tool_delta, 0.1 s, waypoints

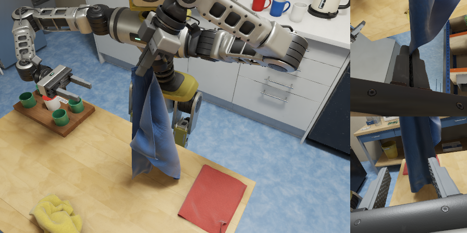R -293 568 651, 92 12 -38, -38 0 -93, 55. L -79 388 525, -51 85 -12, 29 5 -95, 2. Base. Camera 1691, 1 72 69, 100 -1 0

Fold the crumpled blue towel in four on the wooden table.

R501499502 L497502493488506485498 B500500500
